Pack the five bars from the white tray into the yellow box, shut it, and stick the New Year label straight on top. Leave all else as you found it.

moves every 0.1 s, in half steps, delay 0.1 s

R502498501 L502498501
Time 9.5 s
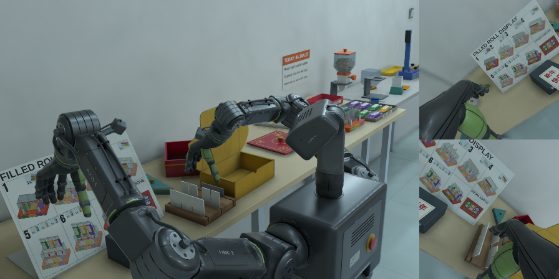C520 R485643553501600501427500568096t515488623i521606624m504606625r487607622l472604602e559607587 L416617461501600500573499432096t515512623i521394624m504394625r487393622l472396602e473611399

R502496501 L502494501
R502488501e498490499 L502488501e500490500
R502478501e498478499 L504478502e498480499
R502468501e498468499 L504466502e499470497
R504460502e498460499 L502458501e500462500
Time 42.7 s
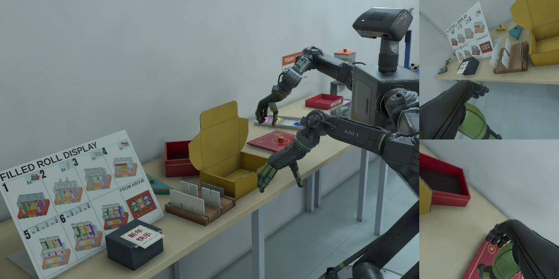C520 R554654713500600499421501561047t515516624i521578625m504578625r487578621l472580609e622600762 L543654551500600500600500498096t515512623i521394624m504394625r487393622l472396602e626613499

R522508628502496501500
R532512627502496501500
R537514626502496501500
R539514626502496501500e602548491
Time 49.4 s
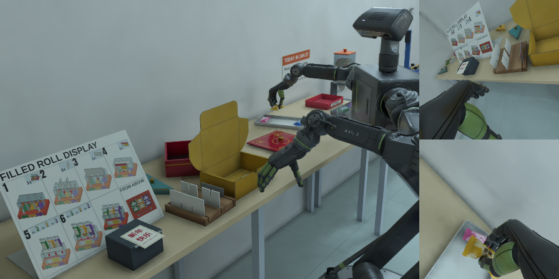C520 R579667811498600501414498550017t517528625i521560626m504560626r487560622l472563609e666620761 L543653551500600500600500498096t515512623i521394624m504394625r487393622l472396602e625613499

R475484414501504498500
R468482391501504498500e508500497
R466480377500504500500
R462478371498504499500
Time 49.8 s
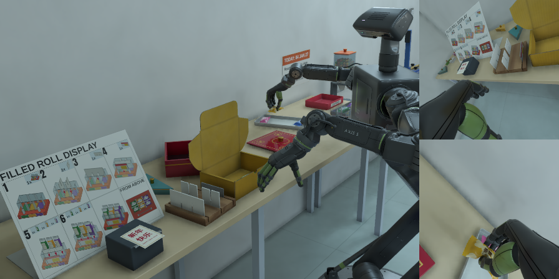C520 R573664791498600502415498553017t517528625i521560626m504560626r487560622l472563609e669620761 L543653551500600500600500498096t515512623i521394624m504394625r487393622l472396602e625613499

R462480371498506499500e471490510
R460480372498506499500
R462480373498506499500
R462480371
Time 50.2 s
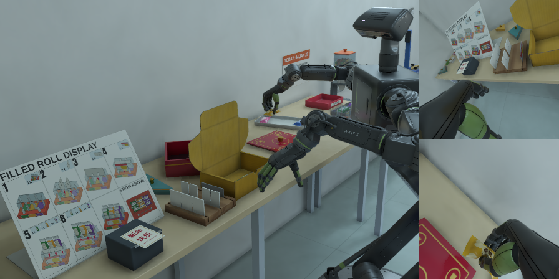C520 R564660760499600501418498557017t517528625i521560626m504560626r487560622l472563609e660616764 L543653551500600500600500498096t515512623i521394624m504394625r487393622l472396602e625613499

R462480371498504499500
R462480371496506498500
R464482372496506498500
R471484371498504499500
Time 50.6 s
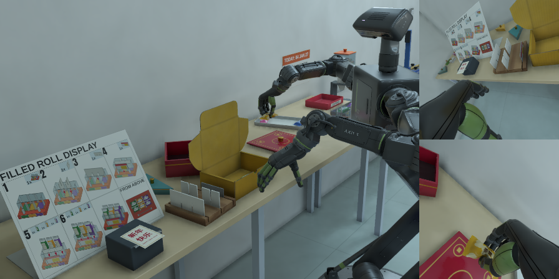C520 R556656733500600501420499559017t517528625i521560626m504560626r487560622l472563609e637606765 L543653551500600500600500498096t515512623i521394624m504394625r487393622l472396602e625613499

R481488369498504499500e373444472
R493492368e372442456
R502494368500504500500e369446439
R508498364498504499500e368458423
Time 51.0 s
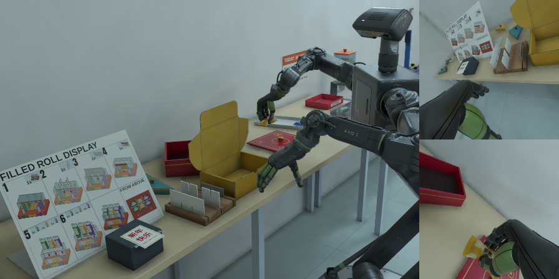C520 R553654708500600501421500561017t517528625i521560626m504560626r487560622l472563609e617597760 L543654551500600500600500498096t515512623i521394624m504394625r487393622l472396602e625613499

R508498364e373466408
R501500369498502499500e384472395
R488500372e395482385
R470500379498502499500e412490382
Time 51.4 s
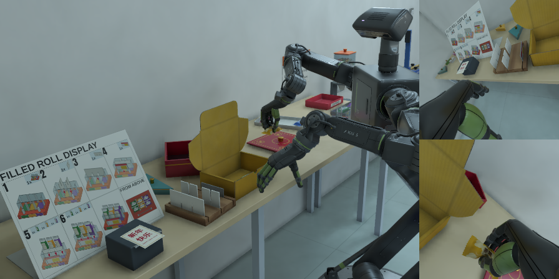C520 R553654680500600501422500563017t517528625i521560626m504560626r487560622l472563609e590590740 L543654551500600500600500498096t515512623i521394624m504394625r487393622l472396602e625613499

R452500384
R435500391
R426500396499500502500
R421502397499502502500e464510390
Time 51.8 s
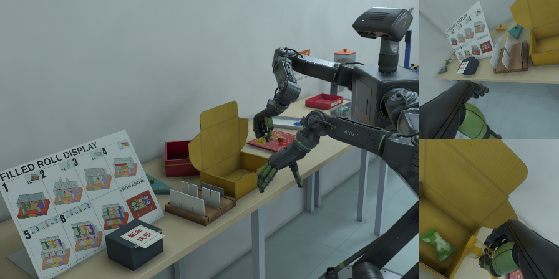C520 R539655652501600501423500564017t517528625i521560626m504560626r487560622l472563609e571590710 L543654551500600500600500498096t515512623i521394624m504394625r487393622l472396602e626613499

R421502397e472512387
R419500396e481514382
R422498400e489524384
R430500411499500502500e496544394
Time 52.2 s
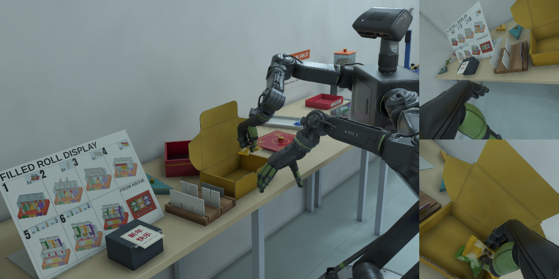C520 R522656629501600501424500565017t517528625i521560626m504560626r487560622l472563609e566593684 L543654551500600500600500499096t515512623i521394624m504394625r487393622l472396602e626613499

R442500427e501556410
R460500454e504544436
R476498477e505530462
R487496494e502514481
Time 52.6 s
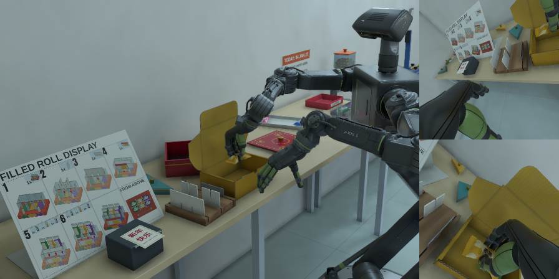C520 R513656618501600501424500565017t517528625i521560626m504560626r487560622l472563609e567601671 L543654550500600500600500498096t515512623i521394624m504394625r487393622l472396602e625613499

R497498501499500502500e502504492
hold
hold
hold
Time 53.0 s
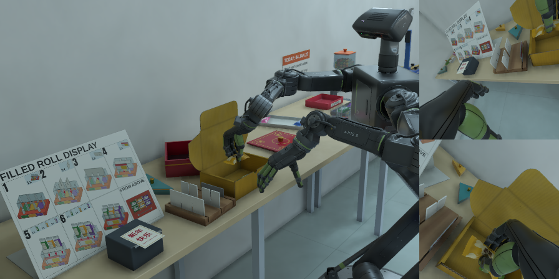C520 R512656617500600500424500565017t517528625i521560626m504560626r487560622l472563609e567603669 L543654551500600500600500498096t515512623i521394624m504394625r487393622l472396602e625613499

hold
R502496505
R501496507
hold
R503498504
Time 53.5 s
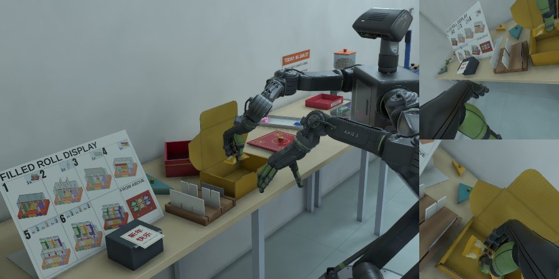C520 R512656617500600500424500565017t517528625i521560626m504560626r487560622l472563609e567603670 L543654551500600500600500498096t515512623i521394624m504394625r487393622l472396602e625613499

R504498502
hold
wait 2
R500512504
R498530508
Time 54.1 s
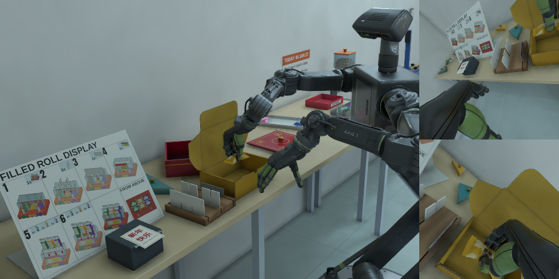C520 R512656617500600500424500565017t517528625i521560626m504560626r487560622l472563609e567603670 L543654551500600500600500498096t515512623i521394624m504394625r487393622l472396602e625613499

R495558511e499548502 Le500498500
R492580512e501562498
R494590513e504576495
R496584509e508568493
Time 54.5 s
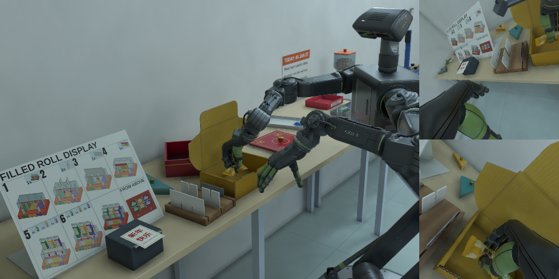C520 R510670619500600500424500565017t517528625i521560626m504560626r487560622l472563609e567611670 L543654551500600500600500498096t515512623i521394624m504394625r487393622l472396602e625613499

R501570507e508550493
R503548504e507536490
R504528502e506526492
R502514501e505518494
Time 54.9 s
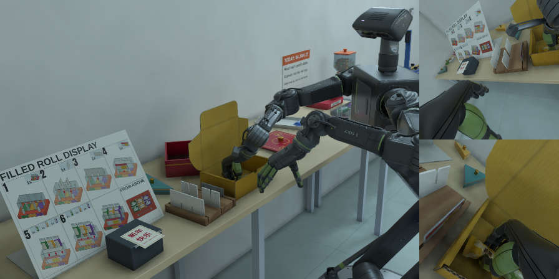C520 R510684620500600500424500565017t517528625i521560626m504560626r487560622l472563609e568623670 L543654551500600500600500498096t515512623i521394624m504394625r487393622l472396602e626613499

R501504503
hold
hold
R502496501500502500500
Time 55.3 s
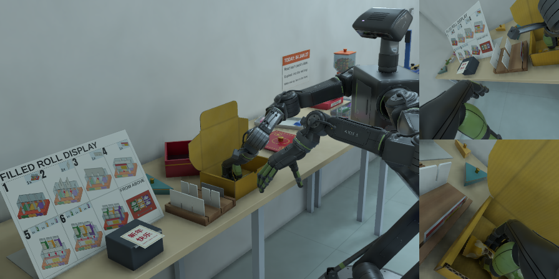C520 R510686620500600500424500565017t517528625i521560626m504560626r487560622l472563609e569625670 L543654551500600500600500498096t515512623i521394624m504394625r487393622l472396602e625613499

hold
hold
hold
Rt498492499i500514500m501514500r501509500l500511501
Rt498491499i500516499m501516499
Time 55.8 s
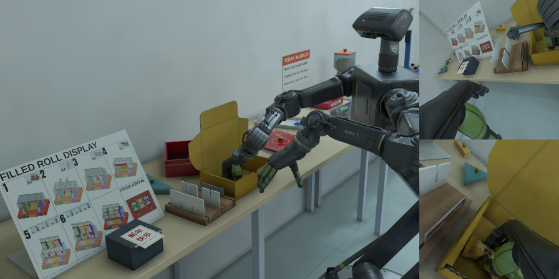C520 R510686620500600500424500565017t517528625i521560626m504560626r487560622l472563609e569625669 L543654551500600500600500498096t515512623i521394624m504394625r487393622l472396602e625613499

Rt498491498i500513499m500512499r500509500l501510500
Rt499497500i500503500m500503500r500507500l501505499
hold
Rt500501501i500498501r500503500l500501500
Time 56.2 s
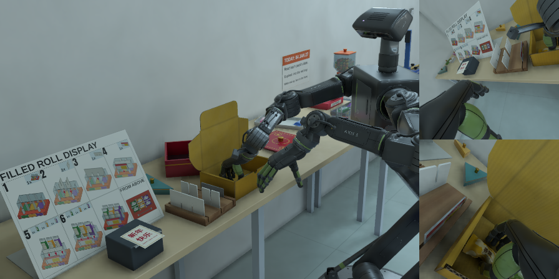C520 R510685620500600500424500565040t515519624i521575625m504574625r488570622l473574609e569625669 L543654551500600500600500498096t515512623i521394624m504394625r487393622l472396602e625613499

Rm500499500
Ri500499500
R503492504
R503478504
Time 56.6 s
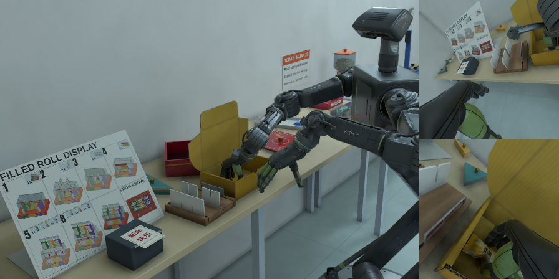C520 R510685620500600500424500565038t515520625i521573626m504573625r488573622l473575609e569625669 L543654551500600500600500498096t515512623i521394624m504394625r487393622l472396602e625613499

R502456501
R502430501
R504414502
R503412504
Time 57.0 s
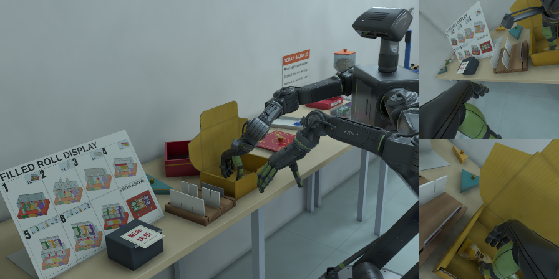C520 R510674620500600500424500565037t515520625i521573626m504573625r488573622l473575609e568621670 L543654551500600500600500498096t515512623i521394624m504394625r487393622l472396602e625613499

R503428504
R502452501
R502474501e500480496
hold
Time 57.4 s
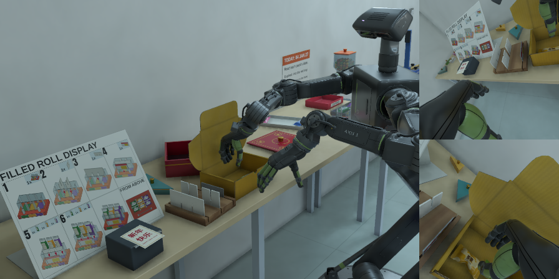C520 R510661620500600500424500565037t515520625i521573626m504573625r488573622l473575609e567613671 L543654551500600500600500498096t515512623i521394624m504394625r487393622l472396602e625613499

hold
R503498504
hold
R507496508t500495500i500505500m500505500r500505500l500505500
R515496516
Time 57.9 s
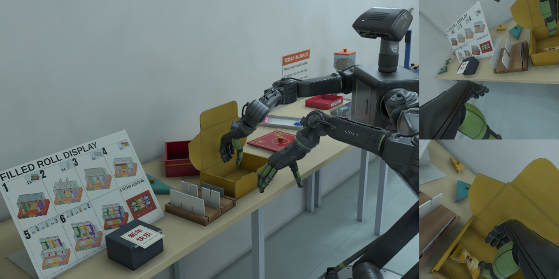C520 R510661620500600501424500565038t515520625i521573626m504573625r488573622l473575609e566612672 L543654551500600500600500498096t515512623i521394624m504394625r487393622l472396602e625613499

R530494534e493492546
R547490558500498500500e491482573
R563486577e495470598 Le500502500
R576486592e504456611
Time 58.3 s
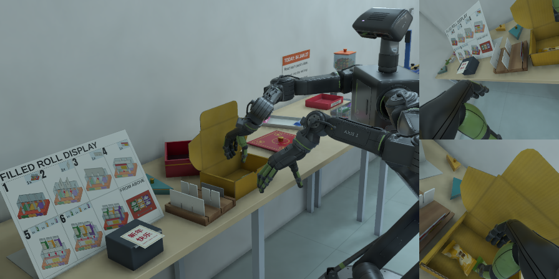C520 R516660627500600501424499565047t515516625i521578626m504578625r488578622l473580609e565611682 L543654551500600500600500498096t515512623i521394624m504394625r487393622l472396602e625612499

R583488600500498500500e514434609
R586482602e526418603
R588486603e534438601
R586486602e538476601
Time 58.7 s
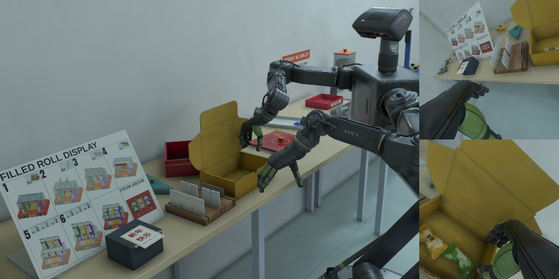C520 R532658647499600500423499564047t515516625i521578626m504578625r488578622l473580609e568598705 L543654551500600500600500498096t515512623i521394624m504394625r487393622l472396602e626613499

R580486605e546498607
R572488608501498498500e557502607
R556490614e571502610
R538492618501498498500e588504611
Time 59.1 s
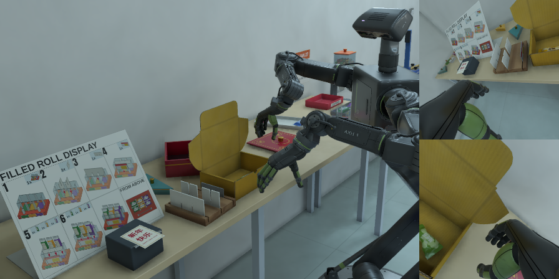C520 R549655669499600500423500564047t515516625i521578626m504578625r488578622l473580609e578595728 L543654551500600500600500498096t515512623i521394624m504394625r487393622l472396602e626613499

R520494625501498498500e605510609
R505496629e618516601
R497498632500498500500
R494498632502496501500
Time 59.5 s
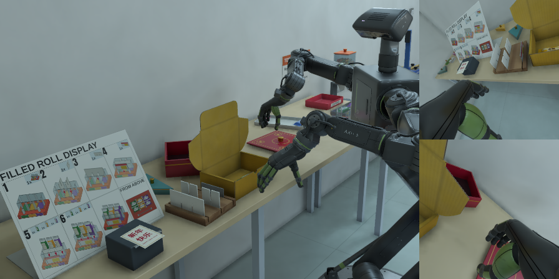C520 R554654698500600499422501562047t515516625i521578626m504578625r488578622l473580609e607599756 L543653551500600500600500498096t515512623i521394624m504394625r487393622l472396602e626613499

R497500632502496501500
R503502632502494501500
R510506631502492501500
R515510629500490500500
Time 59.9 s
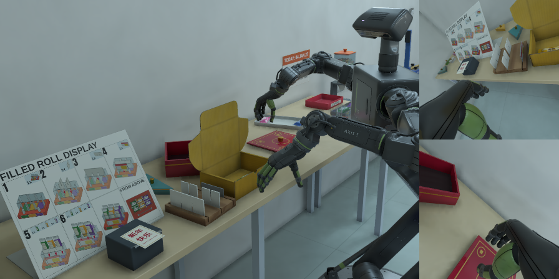C520 R553655723500600500420500560047t515516625i521578626m504578625r488578622l473580609e628604764 L543654551500600500600500498096t515512623i521394624m504394625r487393622l472396602e626613499

R518514629500488500500
R518516629502488501500e587528495
R518514629502488501500
R519514627502488501500
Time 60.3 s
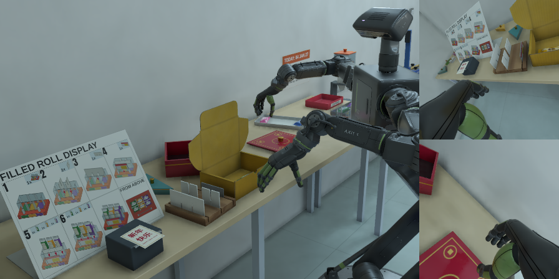C520 R557658754500600499415501552047t515516625i521578626m504578625r488578622l473580609e653612765 L543654551500600500600500498096t515512623i521394624m504394625r487393622l472396602e626613499

R519514627502488501500
R519514627502488501500
R519514627502488501500e505508498
R519516627502488501500e493506501
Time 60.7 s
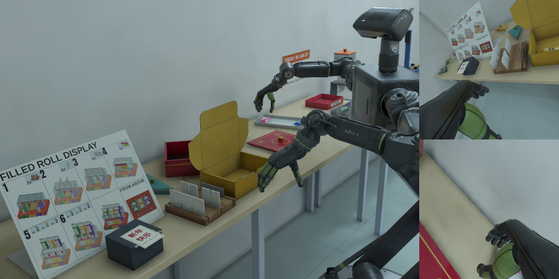C520 R561662782500600499410500544047t515516625i521578626m504578625r488578622l473580609e659613764 L543653551500600500600500498096t515512623i521394624m504394625r487393622l472396602e625613499

R517516626502488501500e478496505
R517514626502488501500e462492506
R517512617502488501500e450490507
R515510603502490501500
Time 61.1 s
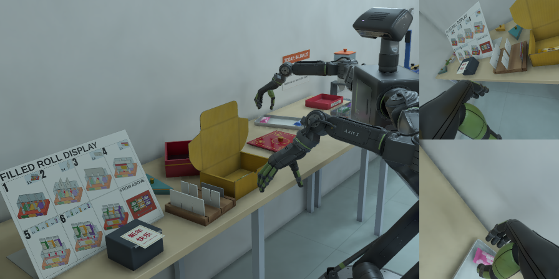C520 R565665806500600499407501537047t515516625i521578626m504578625r488578622l473580609e654612765 L543654551500600500600500498096t515512623i521394624m504394625r487393622l472396602e626613499

R512510577503492499500
R507504550
R506500525502498501500
R503498508
